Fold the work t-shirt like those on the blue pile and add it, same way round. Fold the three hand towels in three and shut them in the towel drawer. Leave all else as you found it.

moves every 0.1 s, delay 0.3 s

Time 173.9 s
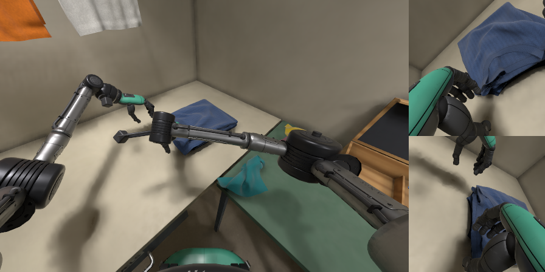C545 R462602333497600509474490596046t515516624i521577626m504577625r488578622l473580610e555565293 L428602374508599506420510441047t514484624i521422625m504422625r487422622l473419610e406571279 E500540

R540485499500493500500
R546488500501491500500e552493490
R548492500502489500500e556492485
R550495502502488500500
R548496503502488501500
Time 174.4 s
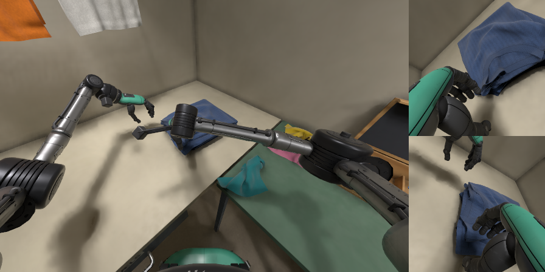C545 R475596332496599510467490594046t515516624i521577626m504577625r488578622l473580610e567564292 L428602374508599506420510441047t514484624i521422625m504422625r487422622l473419610e406571279 E500540

R540497503502490501500
R528499502501493501500
R515500501500496500500
hold
R500499500500500500500
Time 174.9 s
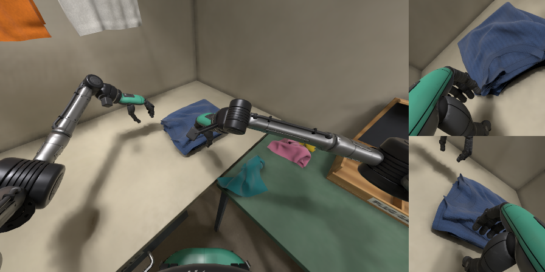C545 R498594334493599513450485585046t515516624i521577626m504577625r488578622l473580610e594561281 L428602374508599506420510441047t514484624i521422625m504422625r487422622l473419610e406571279 E500540

hold
R499500501t500501500i500499500r500499500l500499500
R495502503t500506500i500497500m500499500l500498500
R489503506499499499500t500501500i500499500m499500500l500499500
R482505509499498499500m500499500
R478508512499498499500m500499500
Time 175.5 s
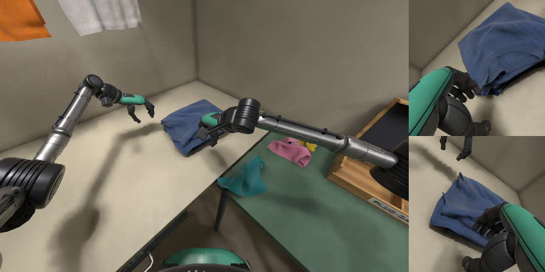C545 R500594334492599513448485584046t515516624i521577626m504577625r488578622l473580610e598560279 L428602374508599506420510441047t514484624i521422625m504422625r487422622l473419610e406571279 E500540

R476511513498498499500e477502514
R476512513498498499500e477501513
R478513513499498499500
R479515513499498499500
R480517513499497499500
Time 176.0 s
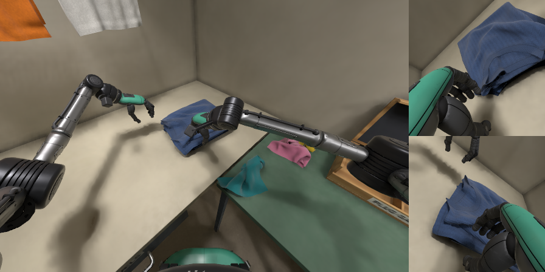C545 R492598339494599510446488583044t515517624i521576626m504576625r488577622l472579610e589561284 L428602374508599506420510441047t514484624i521422625m504422625r487422622l473419610e406571279 E500540

R481518512499497499500
R483520512499498499500
R484521511499498500500
R487523510
R489524509500499500500
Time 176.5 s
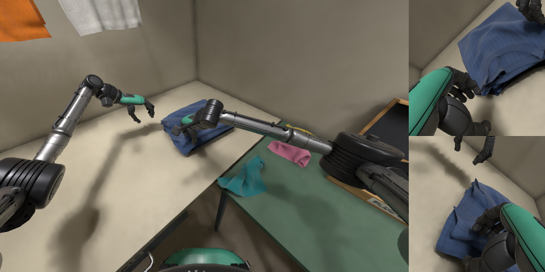C545 R481606345495600507442492581044t515517624i521576626m504576625r488577622l472579610e577564289 L428602374508599506420510441047t514484624i521422625m504422625r487422622l473419610e406571279 E500540

R493521506
R496516504
R499514501t500503500m500503501
Rt500505500i500503500m500504502
Rm500505502
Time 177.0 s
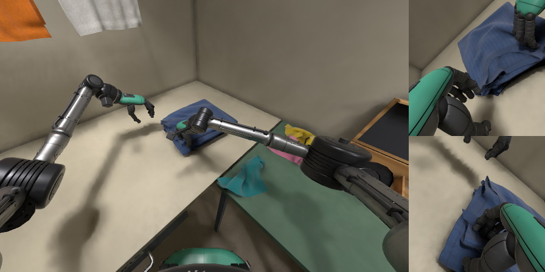C545 R475616350495600506440493580045t515515625i521575625m504574624r488577622l472579610e568567290 L428602374508599506420510441047t514484624i521422625m504422625r487422622l473419610e406571279 E500540

Rt500507500i500504501m500506503r500501499
Rt500508499i501505501m500507503
Rt500509499m501508503
Ri501506501m501508503
Rt500509499m501508503r500500501
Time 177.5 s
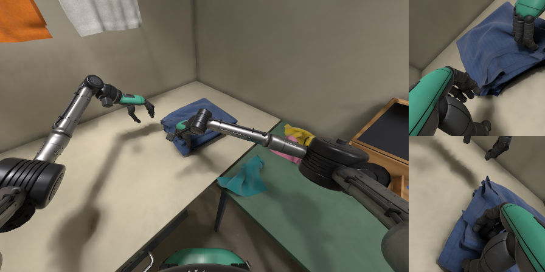C545 R474617351495600507440491580045t515513625i521573625m504573624r488576622l472579610e568568291 L428601375508599506420510441047t514484624i521422625m504422625r487422622l473419610e406571279 E500540

Rt500509499m501509503
Rt500510499i500506500
hold
Rm500509503
Rt500508500m500507503r500499500
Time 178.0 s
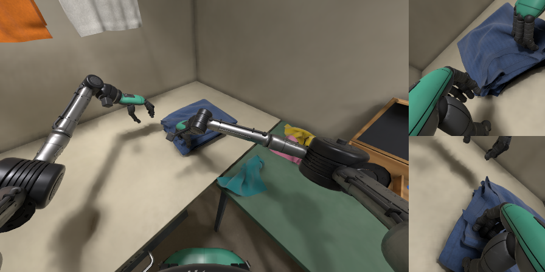C545 R474617351495600507440491580045t515515624i521575625m504574624r488577622l472579610e568568291 L428601375508599506420510441047t514484624i521422625m504422625r487422622l473419610e406571280 E500540

Ri500498500m500502501r500495500l500495500
Rt500511499i500495500m500499501
Rt501512499i500495500m500499501
Ri500496500r500498500l500498500
Rt500510499i500498500r500498500l500498500
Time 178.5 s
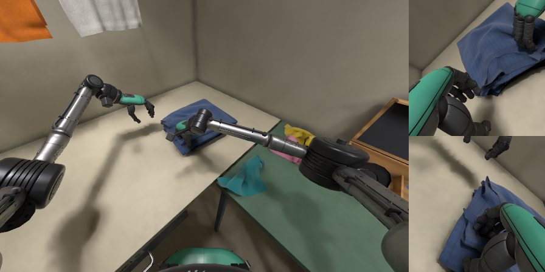C545 R474617351495600507440491580045t515515625i521577625m504574624r488574622l472576610e568568291 L428601375508599506420510441047t514484624i521422625m504422625r487422622l473419610e406571280 E500540

Rt499508499r500498500
Rt499506499i500499500r500498500l500498500
Rt499505499
Ri501500500
Rt499505500
Rt499504500m500503502
hold
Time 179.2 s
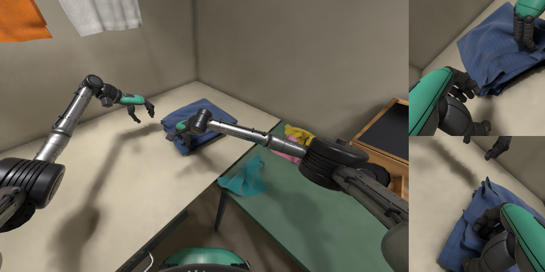C545 R474617351495600507440491580042t517516624i521574625m504571624r488571622l472572610e568568291 L428601375508599506420510441047t514484624i521422625m504422625r487422622l473419610e406571279 E500540

Ri500501501
hold
hold
R501508500i500501500
R501503500
R500502501t499509499i500497499m501501501
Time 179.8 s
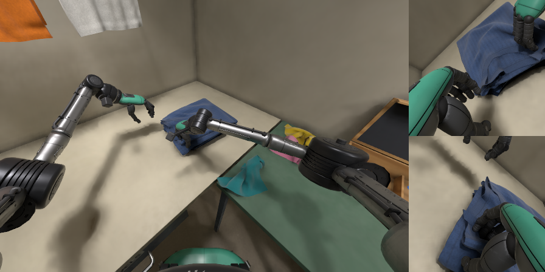C545 R474617351495600507440491580043t517515624i521574625m503571624r488571622l472572610e568568291 L428601375508599506420510441047t514484624i521422625m504422625r487422622l473419610e406571279 E500540

R499502503t500516498i500493499m501499500e499496502
R499503503500499500500t501526494i500488498m501496499
R499503503t502533490i500485497m500493499r500498500l500499500
R498503503501500501500t502526491i500485497m500492499r500496500l500496500
R498502503501500501500i500487497m500492499r500495500l500495500
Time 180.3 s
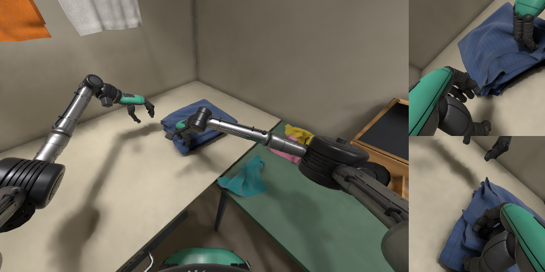C545 R474616351495600506440492580038t516519624i521573625m504571624r488570622l472572610e567567291 L428601374508599506420510441047t514484624i521422625m504422625r487422622l473419610e406571279 E500540

R498503502501500501500t501513495i500487497m500492499r500495500l500494500
R498503502502500502500t501515494i499486496m500492499r500495500l500495500
R498503502502500502500t501517493i499486496m500492499r500495500l500496500
R499503503502500502500i499486495m500492498l500497500
R499503503502501502500t502519492i500485495r500496500l500497500
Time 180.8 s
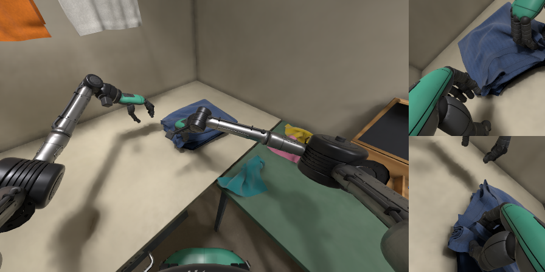C545 R473616353494599508439490579007t517542620i521563624m504564624r488565622l472567610e567567291 L428601374508599506420510441047t514484624i521422625m504422625r487422622l473419610e406571279 E500540

R500503502502501502500i500484495m501492498l500497500
R500503501502500501500m501492497
Rt502520491i499483494m501491497r500497499l501498500
Rr500497499
Ri499483494l500498500
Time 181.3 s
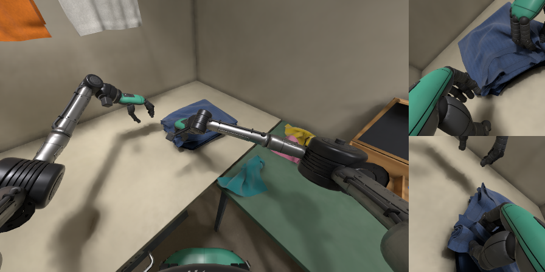C545 R472616354490599513440484579005t517542621i521563625m504561625r487560622l472561610e567568290 L428601374508599506420510441047t514484624i521422625m504422625r487422622l473419610e406571279 E500540

Rt502521491m500491497
Rt502521490r500497499
Rt502522490i499482493
Rm500491496
hold
Rl500499500
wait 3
R501501500
R502497499
R502494499m501490496
R502493499t502522489i500481493r500497500
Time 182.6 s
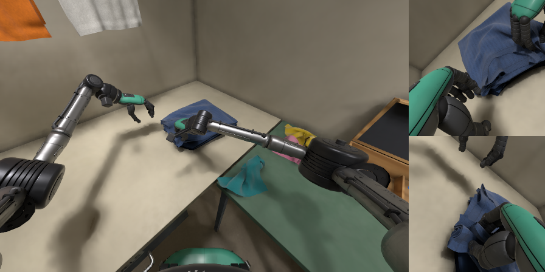C545 R472616354490599514440483578005t517542621i520562625m503560625r487558622l472557610e568568290 L428601374508599506420510441047t514484624i521422625m504422625r487422622l473419610e406571279 E500540

hold
Rt502523489
Rl500499500
hold
Rm501490496r501497499
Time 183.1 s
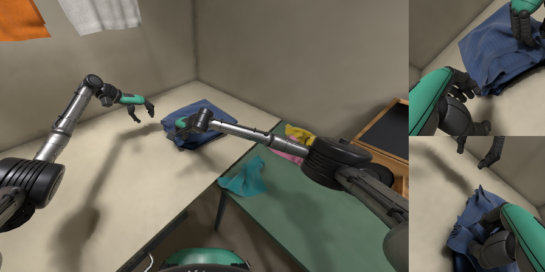C545 R473614353490599513440483578004t517542621i521562626m504560625r487557622l472557610e569567290 L428601374508599506420510441047t514484624i521422625m504422625r487422622l473419610e406571279 E500540

R501501499
R502503498i498480493
R502507497
R502509497t501522490i499481493
R502508497t501520491i500482493l501499500
Rt501519492i500483494m500491496
R501505499498501499500t500513495i500487495m500493497r500499499l500501500
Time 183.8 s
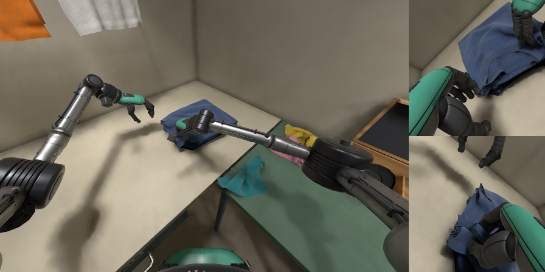C545 R473615353490599514440483578004t517541622i520562626m504559626r487556622l472556610e570568289 L428601374508599506420510441047t514484624i521422625m504422625r487422622l473419610e406571279 E500540

R502505499t499501500i501494498m500498499r500503499l500505500
R502505498497500498500t498491502i501501500m501503500r500508499l500507500
R503505496496500497500i501500500m501502500r500506500
R503504496496500497500t498487501i500505500m500507500r500509500l500509500
R503504496496500497500t499493500i500501499m500503500r500502500l500504500
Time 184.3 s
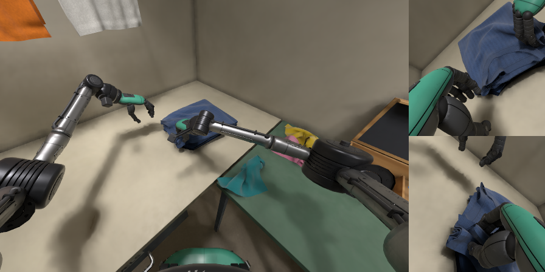C545 R473615352490599513440484579007t517539623i521562626m504560626r487558622l472558610e570568289 L428601374508599506420510441047t514484624i521422625m504422625r487422622l473419610e406571279 E500540

R502504496t500491500i500506499m500507500r500506500l500507499
R502503496497500498500t501499500i500503499m500504500r500502500l500503499
R503503496t501495500i500508499m500509500r500507500l500508500
R503503496498500498500t500498500i500505499m500506500r500504500l500505500
R503503496t500493500i500509499m500510500r500508500l500509500
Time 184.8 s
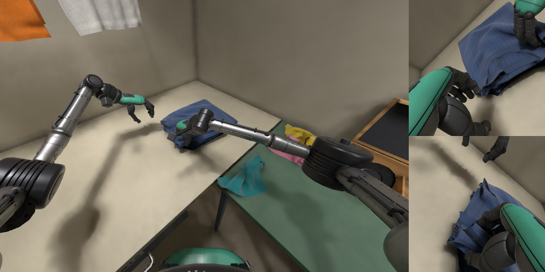C545 R475616351494599508440490579029t515524624i521568625m504568625r487567622l473568609e569567290 L428601374508599506420510441047t514484624i521422625m504422625r487422622l473419610e406571279 E500540

R503502496498500499500t500496500i500505500m500507500r500504500l500504500
R503502496t500492500i500509500m500511500r500509500l500507500
R503501497498500499500i500507501m500509501r500506500l500505500
R502497497i500506500m500507501r500505500
R501491498i500502500
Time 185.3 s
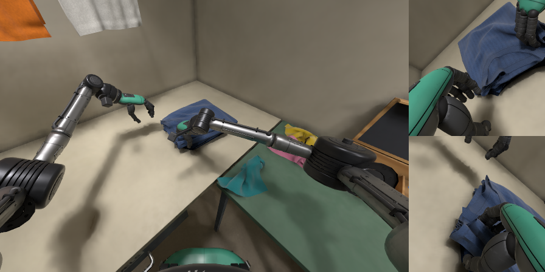C545 R476616349496600506439493579045t515519624i521579624m504579624r487576622l472578609e570567290 L428601374508599506420510441047t514484624i521422625m504422625r487422622l473419610e406571279 E500540

R501484498i500499500m500501501r501500500
R504478496i500496501m500497501r500499500e507488503
R511471491i500495501m500494500
R521467485
R528470479
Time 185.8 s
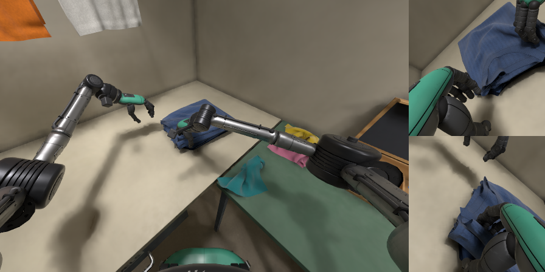C545 R477612347496600505439494579057t515513624i521585625m504587625r488582622l472583609e572566290 L428601374508599506420510441047t514484624i521422625m504422625r487422622l473419610e406571279 E500540

R531478477
R521488485m500499500
R509496494
hold
hold
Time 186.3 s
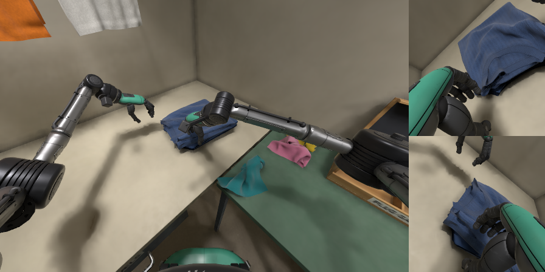C545 R489598339496600505439493579052t515513624i521580626m504581625r487581622l472583609e584560287 L428601374508599506420510441047t514484624i521422625m504422625r487422622l473419610e406571279 E500540

hold
R494499503499500499500
R487500508497500498500
R479501513495500496500
R475503517493500494500
R472504519491500493500
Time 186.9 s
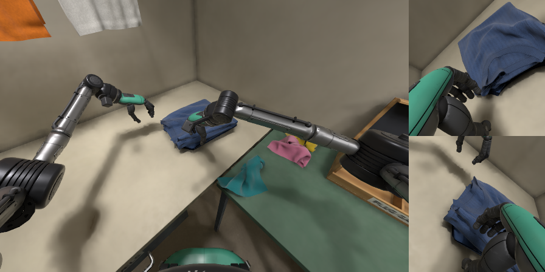C545 R489598339497600504439495579052t515513624i521580626m504580625r487581622l472583609e586560287 L428601374508599506420510441047t514484624i521422625m504422625r487422622l473419610e406571279 E500540

R473506520490501493500
R475508520490501492500
R477512519490500492500
R482519515493500495500
R488524511
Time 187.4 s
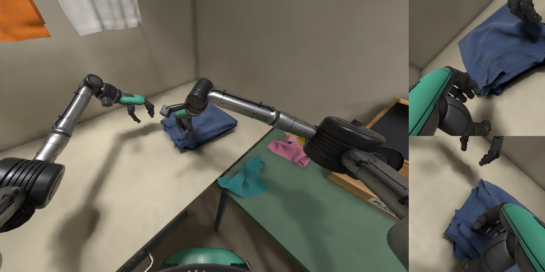C545 R478600347507599490440512579052t515513624i521580626m504580625r487581622l472583609e565557294 L428601374508600506420510441047t514484624i521422625m504422625r487422622l473419610e406571279 E500540

R493523508500500499500
R496518504
R499513501501500500500e499502499
R501510499
R504506497
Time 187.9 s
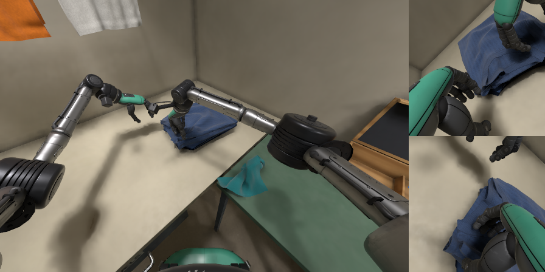C545 R470609353515597479441526577052t515513624i521580626m504580625r487581622l472583609e546556295 L428601374508599506420510441047t514484624i521422625m504422625r487422622l473419610e406571279 E500540

R506504493
R508501491
R509501490
R509501490
R509501490
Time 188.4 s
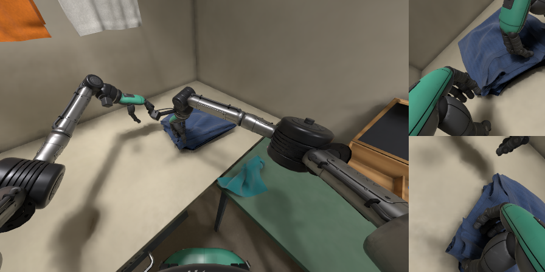C545 R470614352515597480441525577052t515513624i521581626m504581625r487581622l472583609e548558295 L428602374508599506420510441047t514484624i521422625m504422625r487422622l473419610e406571279 E500540

R510501490
R509501491
R506501494
hold
Ri500499499m500499500
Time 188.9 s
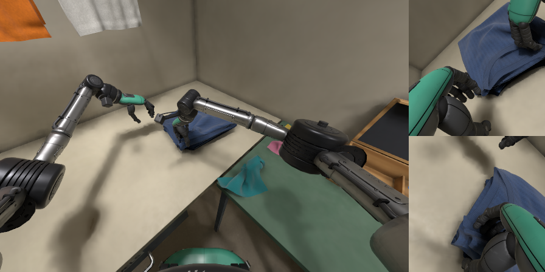C545 R475614348515597481441524577053t515513624i521581626m504581625r487581622l472583609e555559295 L428602374508599506420510441047t514484624i521422625m504422625r487422622l473419610e406571279 E500540

Ri500498499
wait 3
Ri500499501
hold
R500500498i500500501
R501497498
R502494498m500499501
R502492498
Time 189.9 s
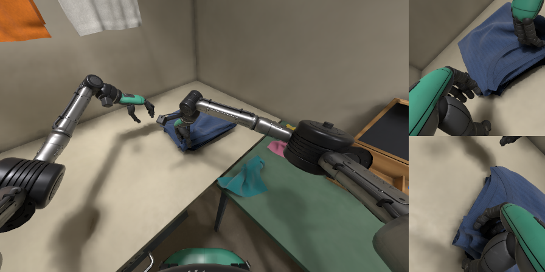C545 R476614347515597480441525577052t515513624i521580626m504581625r487581622l472583609e557560294 L428602374508599506420510441047t514484624i521422625m504422625r487422622l473419610e406571279 E500540

R503493496
R506495493
R509497490m500500499
R510497488
R511497488
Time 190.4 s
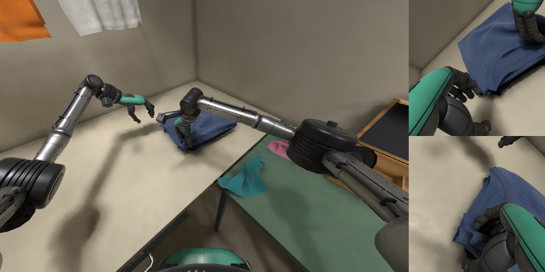C545 R477611345515597480441525577052t515513624i521580626m504580626r487581622l472583609e559559295 L428602374508599506420510441047t514484624i521422625m504422625r487422622l473419610e406571279 E500540

R512495489
R514493490
R516489491e519494498
R518485493
R521479496
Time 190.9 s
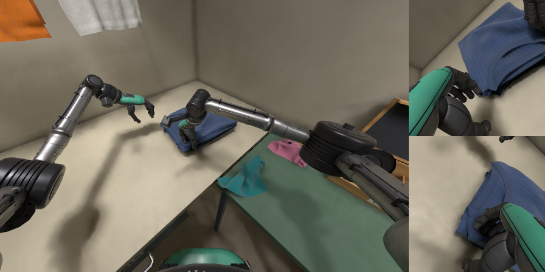C545 R483609340515597480441525577052t515513624i521580626m504580625r487581622l472583609e566559293 L428602374508599506420510441047t514484624i521422625m504422625r487422622l473419610e406571279 E500540

R520479498
R513486499
hold
hold
hold
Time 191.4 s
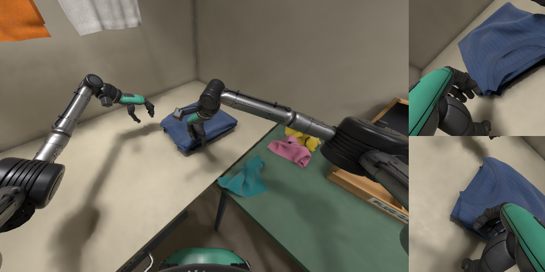C545 R492601337515597480441525577052t515513624i521580626m504580625r487581622l472583609e576556292 L428601374508599506420510441047t514484624i521422625m504422625r487422622l473419610e406571279 E500540

B499500502
B497500512
B493499529
hold
hold
hold
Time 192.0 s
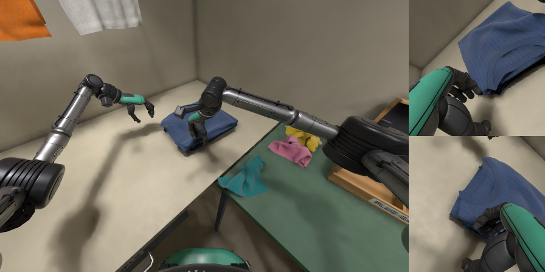C545 R493600337515597480441525577052t515513624i521580626m504580625r487581622l472583609e576555291 L428602374508600505420510441047t514484624i521422625m504422625r487422622l473420610e405571278 E500540

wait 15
B500500499
B501500497
B501500496
hold
B500500501
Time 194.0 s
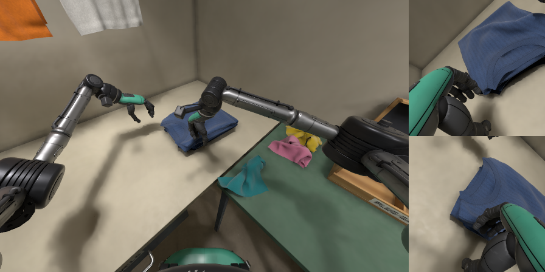C545 R493600337515597480441525577052t515513624i521580626m504580625r487581622l472583609e577555292 L428601374508600506420510441047t514484624i521422625m504422625r487422622l473419610e406571278 E500540

hold
B500500499
hold
hold
hold
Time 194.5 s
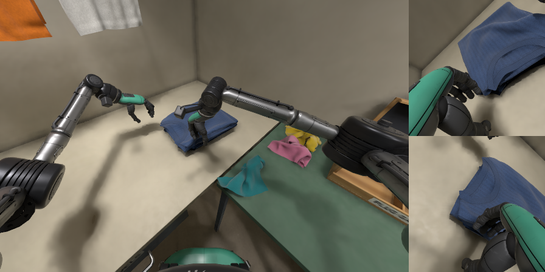C545 R493600337515597480441525577052t515513624i521580626m504580625r487581622l472583609e577555292 L428601374508600506420510441047t514484624i521422625m504422625r487422622l473419610e406571279 E500540

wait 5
E500499
E500487
E500468
E500455
E500460
hold
hold
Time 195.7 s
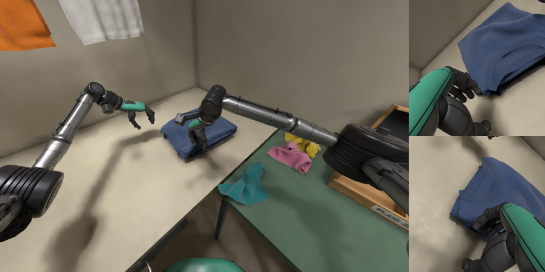C541 R493602337515597480441525577052t515513624i521580626m504580625r487581622l472583609e577557291 L428603374508599506420510441047t514484624i521422625m504422625r487422622l473419610e406573278 E500536

hold
hold
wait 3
E500512
E500536
E500562
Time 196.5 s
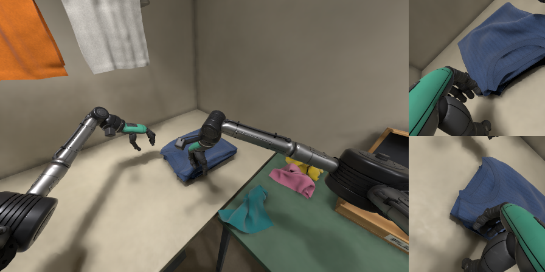C535 R493605336515597480441525577052t515513624i521580626m504580625r487581622l472583609e577560291 L428606373508599506420510441047t514484624i521422625m504422625r487422622l473419610e406575278 E500530

E500575
E500564
hold
hold
hold
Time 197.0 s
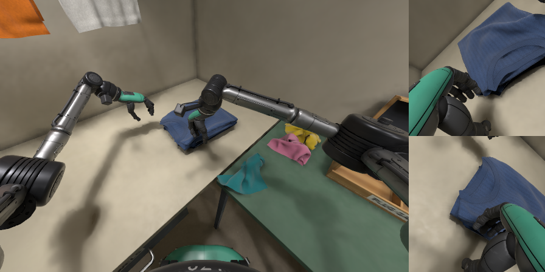C548 R493599338515597480441525577052t515513624i521580626m504580625r487581622l472583609e577554292 L428600375508599506420510441047t514484624i521422625m504422625r487422622l473419610e406570279 E500543

hold
hold
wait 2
B497498500
B490491500
B483484500
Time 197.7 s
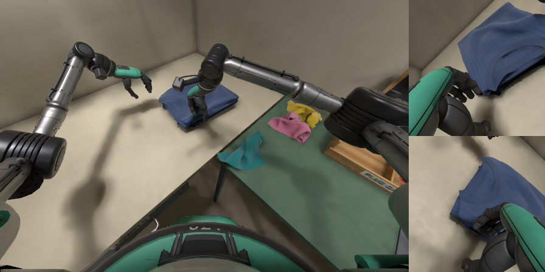C554 R493597339515597480441525577052t515513624i521580626m504580625r487581622l472583609e577552293 L428598376508599506420510441047t514484624i521422625m504422625r487422622l473419610e406567280 E500549

B481481500
B485486500
B493494502
B498500510
B499502525
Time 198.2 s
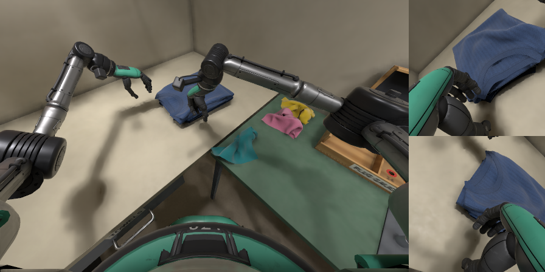C554 R493596339515597480441525577052t515513624i521580626m504580625r487581622l472583609e575552295 L428597376508599506420510441047t514484624i521422625m504422625r487422622l473419610e405567282 E500549

B498503539
B497503551
B496503560
B495504565
B496504567
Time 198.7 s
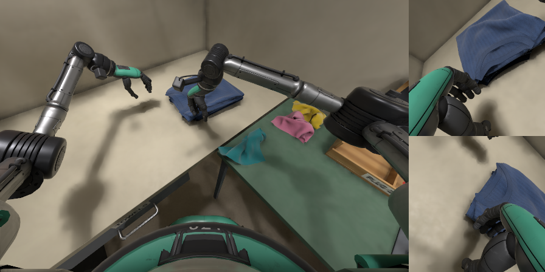C554 R493597338515597480441525577052t515513624i521580626m504580625r487581622l472583609e579552291 L428598375508600505420510441047t514484624i521422625m504422625r487422622l473419610e408567281 E500549

B497504566
B496504560
B496503551
B498502539
B499502524
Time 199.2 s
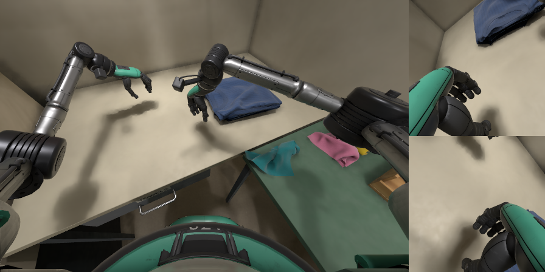C554 R493597339515597480441525577052t515513624i521580626m504580625r487581622l472583609e579552291 L428598376509599506420510441047t514484624i521422625m504422625r487422622l473419610e408567282 E500549

B500501511
B504501513
B509503527
B514506542
B518507554
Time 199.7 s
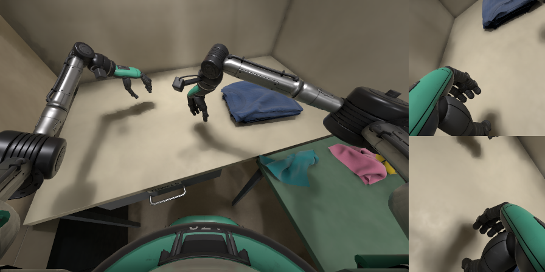C554 R493597339515597480441525577052t515513624i521580626m504580625r487581622l472583609e578552293 L428598376509599506420510441047t514484624i521422625m504422625r487422622l473419610e407567280 E500549

B520508560
B520508559
B518506552
B513504540
B508503524
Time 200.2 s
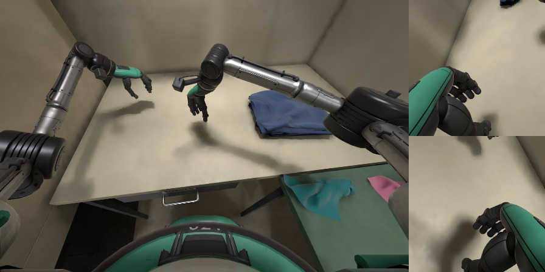C554 R493597339515597480441525577052t515513624i521580626m504580625r487581622l472583609e580552290 L428598376508599506420510441047t514484624i521422625m504422625r487422622l473419610e408567280 E500549

hold
hold
hold
hold
hold
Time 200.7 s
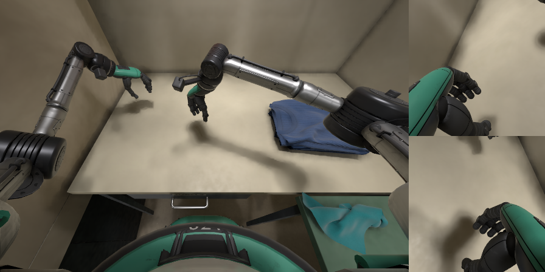C554 R493597339515597480441525577052t515513624i521580626m504580625r487581622l472583609e577552293 L428598376509599506420510441047t514484624i521422625m504422625r487422622l473419610e406567280 E500549

hold
hold
hold
E500493
E500472
E500445
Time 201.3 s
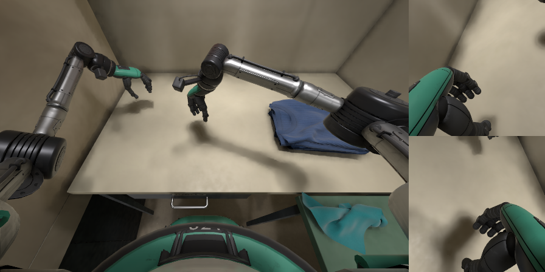C554 R493597339515597480441525577052t515513624i521580626m504580625r487581622l472583609e577552293 L428598376508599506420510441047t514484624i521422625m504422625r487422622l473419610e406567280 E500549

E500427
E500430
hold
hold
hold
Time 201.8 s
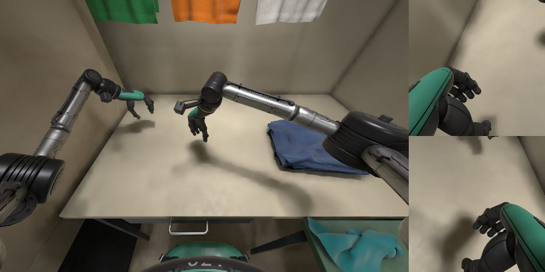C544 R493601337515597480441525577052t515513624i521580626m504580625r487581622l472583609e577556291 L428602374508599506420510441047t514484624i521422625m504422625r487422622l473419610e406571278 E500539

hold
hold
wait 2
R505499502502496500500 L503498497502503501500t501501500r500499500
R510497505504492499500i500501499m500501500 L506497495503505502500
R516495508506488499500 L510495492505508504500
